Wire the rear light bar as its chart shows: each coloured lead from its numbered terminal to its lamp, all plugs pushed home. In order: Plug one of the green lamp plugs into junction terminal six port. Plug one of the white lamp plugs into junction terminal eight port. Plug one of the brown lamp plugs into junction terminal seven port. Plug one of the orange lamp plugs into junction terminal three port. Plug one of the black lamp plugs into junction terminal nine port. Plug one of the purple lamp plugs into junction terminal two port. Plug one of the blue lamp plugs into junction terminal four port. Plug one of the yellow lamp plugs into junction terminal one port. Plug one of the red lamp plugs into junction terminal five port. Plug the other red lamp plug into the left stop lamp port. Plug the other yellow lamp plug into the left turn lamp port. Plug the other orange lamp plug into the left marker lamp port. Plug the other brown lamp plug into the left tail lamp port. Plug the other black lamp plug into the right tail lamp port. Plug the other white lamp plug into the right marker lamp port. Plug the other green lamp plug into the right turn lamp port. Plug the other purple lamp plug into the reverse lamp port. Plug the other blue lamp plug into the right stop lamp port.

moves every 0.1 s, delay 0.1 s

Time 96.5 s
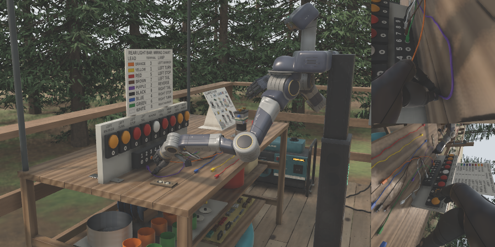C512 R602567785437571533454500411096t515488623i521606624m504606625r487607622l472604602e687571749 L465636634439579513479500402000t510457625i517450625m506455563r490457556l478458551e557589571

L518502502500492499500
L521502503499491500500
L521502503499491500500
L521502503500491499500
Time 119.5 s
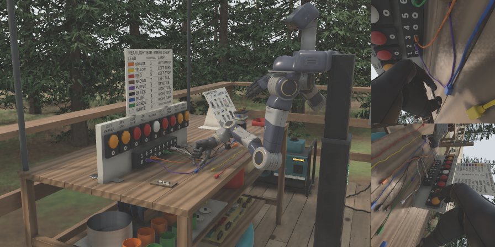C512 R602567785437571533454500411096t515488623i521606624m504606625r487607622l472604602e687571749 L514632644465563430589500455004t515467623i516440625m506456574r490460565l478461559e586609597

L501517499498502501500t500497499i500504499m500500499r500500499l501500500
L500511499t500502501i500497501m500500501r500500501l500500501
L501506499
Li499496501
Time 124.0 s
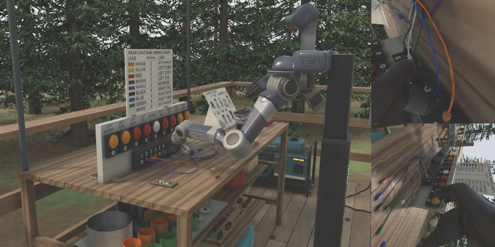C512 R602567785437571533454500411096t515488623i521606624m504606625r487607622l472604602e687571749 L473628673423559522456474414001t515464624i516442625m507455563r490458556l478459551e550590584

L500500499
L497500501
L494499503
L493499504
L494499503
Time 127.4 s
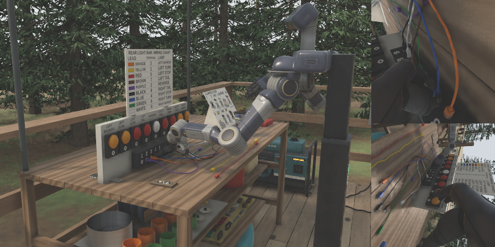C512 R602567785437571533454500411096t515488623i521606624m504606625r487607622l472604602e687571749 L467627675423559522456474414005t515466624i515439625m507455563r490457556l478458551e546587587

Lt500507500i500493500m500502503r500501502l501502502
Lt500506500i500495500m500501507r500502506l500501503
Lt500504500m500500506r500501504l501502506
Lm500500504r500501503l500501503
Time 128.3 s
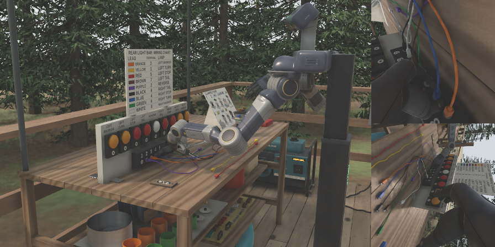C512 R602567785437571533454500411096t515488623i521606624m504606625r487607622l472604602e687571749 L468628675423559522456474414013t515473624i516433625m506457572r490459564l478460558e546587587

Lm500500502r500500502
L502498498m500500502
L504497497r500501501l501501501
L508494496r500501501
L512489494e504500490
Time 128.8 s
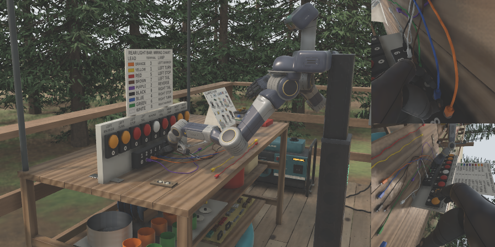C512 R602567785437571533454500411096t515488623i521606624m504606625r487607622l472604602e687571749 L469627674423559522456474414013t515473624i516433625m506457574r490460565l479461560e548588586

L514486492503496499500
L515486492508487498500
L516487493511480497500
L517487494513478496500
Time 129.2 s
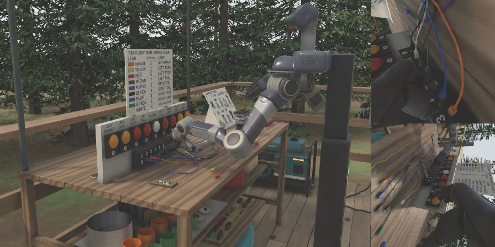C512 R602567785437571533454500411096t515488623i521606624m504606625r487607622l472604602e687571749 L475621671422560517467482407013t515473624i516433625m506457574r490460566l479461560e556593582

L517489494513478497500
L519492493512478498500
L520495492512478498500
L521497491512477498500
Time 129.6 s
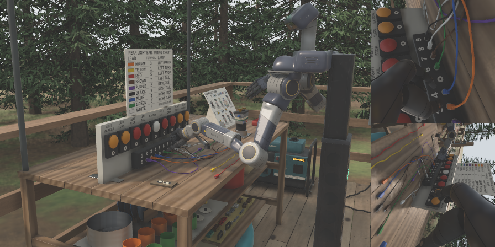C512 R602567785437571533454500411096t515488623i521606624m504606625r487607622l472604602e687571749 L484617668422562500503504400013t515473624i516433625m506457574r490460566l479461560e575605589

L523498491511477499500
L524499491510477499500
L526501491509476498500
L527502491508476498500
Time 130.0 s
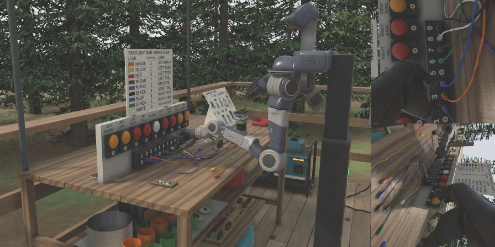C512 R602567785437571533454500411096t515488623i521606624m504606625r487607622l472604602e687571749 L493617664425565486533517407013t515473624i516433625m506457574r490460566l479461560e596610599

L529502489506476498500
L532501488505475497500
L535501487503475496500
L539501485501476493500
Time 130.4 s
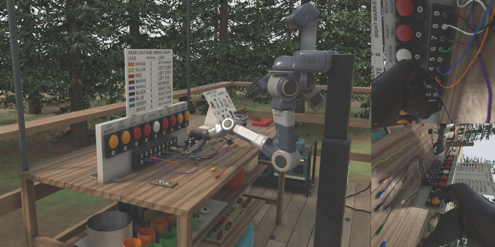C512 R602567785437571533454500411096t515488623i521606624m504606625r487607622l472604602e687571749 L508618658439571464568523430013t515473624i516433625m506457574r490460566l479461560e605610601

L542501484499478489500
L543502483498481486500
L538502484498485486500
L531503487498490487500
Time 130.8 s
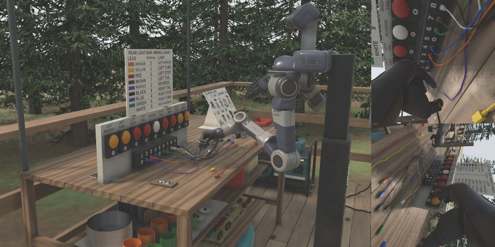C512 R602567785437571533454500411096t515488623i521606624m504606625r487607622l472604602e687571749 L525619652462578451586511450013t515473624i516433625m506457574r490460566l479461560e600610600

L520502491498494490500
L509501496
L502500498
hold
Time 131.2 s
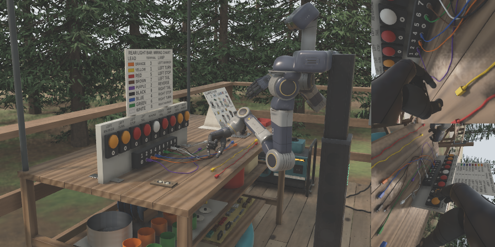C512 R602567785437571533454500411096t515488623i521606624m504606625r487607622l472604602e687571749 L532619649474581447590500457013t515473624i516433625m506457574r490460566l479461560e597610600

hold
hold
hold
L499500499
hold
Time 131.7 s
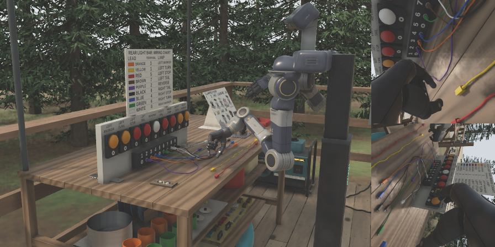C512 R602567785437571533454500411096t515488623i521606624m504606625r487607622l472604602e687571749 L532619649475581447590500457013t515473624i516433625m506457574r490460566l479461560e596610600

hold
hold
L502509500495501503500
L503519501489503506500
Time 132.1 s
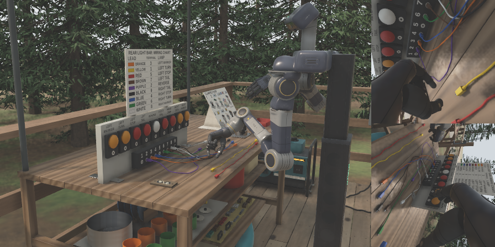C512 R602567785437571533454500411096t515488623i521606624m504606625r487607622l472604602e687571749 L532621649473579445590500457013t515473624i516433625m506457574r490460566l479461560e597610600

L503523501486504507500
L503522501486504507500
L503522501490503506500e514499501
L502522500495502503500t500497500i500503500
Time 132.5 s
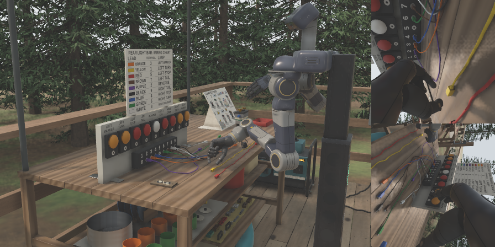C512 R602567785437571533454500411096t515488623i521606624m504606625r487607622l472604602e687571749 L533630650463564432588500452013t515473624i516433625m506457574r490460566l479461560e603610600

L501518499498501501500
L501513499i500503500
L500507499t500498500
Lt500493498i500506498m500500498r500499498l500499498
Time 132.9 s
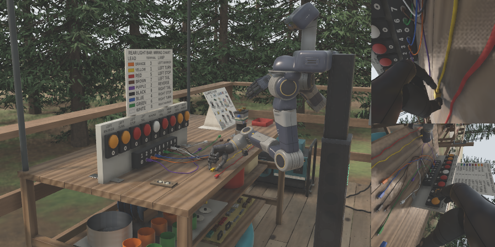C512 R602567785437571533454500411096t515488623i521606624m504606625r487607622l472604602e687571749 L533636650461562431587500451008t515470624i516437625m506457574r490460566l479461560e606609600

Lt501500500i499500500m500500501r499500500l500499500
L501500498t500496499i500504499m500500499r500500499l500500499
Lt501496499i501505499m500500497r500500497l500500497
Lt501497499i501504499r500500497l501500497
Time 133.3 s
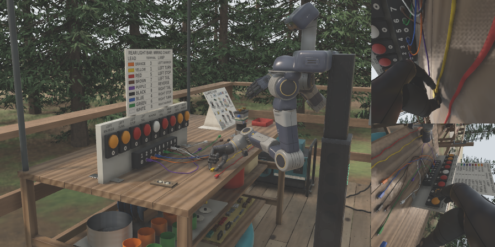C512 R602567785437571533454500411096t515488623i521606624m504606625r487607622l472604602e687571749 L533636650462562431587500451003t515466623i516439624m507457572r490460564l479461558e607609600

Lm500500497r500500497
Lt500498500m500500497r500500497l501499498
Lm500500497l500500498
Lm500500497l500500498
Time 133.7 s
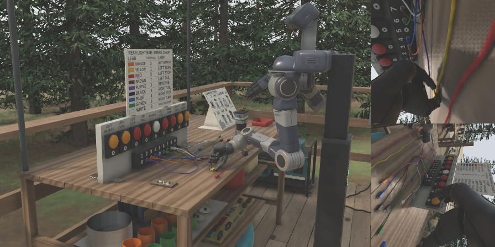C512 R602567785437571533454500411096t515488623i521606624m504606625r487607622l472604602e687571749 L533636650462562432587500451002t515465623i516440624m507457568r490460560l479460555e607609600

L500498499i500503500r500499498l500499498
L500490499m500499498
L499479498500501500500t500497499
L496468498497506498500t500496499i500504499r499499499
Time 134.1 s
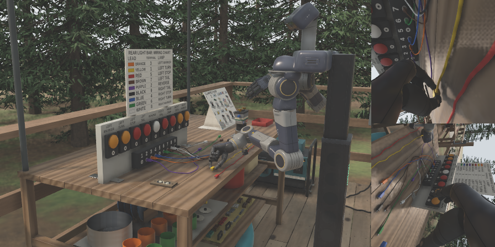C512 R602567785437571533454500411096t515488623i521606624m504606625r487607622l472604602e687571749 L533630650461562432586499449003t515465623i516440625m507456565r490459559l479459553e605610600

L490461497493513495500
L473470495491518494500
L457484493491520494500t501495499i501506498l500500499
L451493492491522496500t501494499i501507498m500500499r500499499
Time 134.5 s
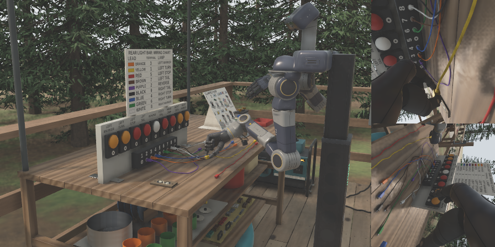C512 R602567785437571533454500411096t515488623i521606624m504606625r487607622l472604602e687571749 L521620649450558435572486432002t515465623i516440625m507456565r490458558l478459553e601610600

L451498492492523497500t501492498i502508497m500499498r500499498
L454501492493524498500t501491497i502509497l500499499
L457501493495525499500t501489496i502511496r500499499
L459501492496525499500m500500499r500499499
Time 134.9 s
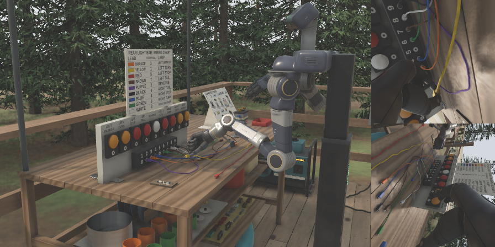C512 R602567785437571533454500411096t515488623i521606624m504606625r487607622l472604602e687571749 L500619647431553450543475413001t516464623i517441625m507455563r490457556l478458552e598610600

L460501492498525499500i501512496
L462502492499525499500e471497484
L464502492500525499500e465493477
L465504492500525498500
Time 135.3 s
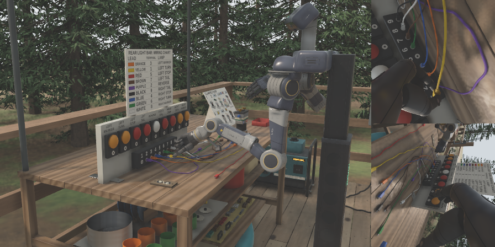C512 R602567785437571533454500411096t515488623i521606624m504606625r487607622l472604602e687571749 L481620645418553481504472404001t515464623i516441625m507455563r490457556l478458551e586608594

L466506493500525497500
L468510494501525496500
L469513495501524496500
L472515496501522496500
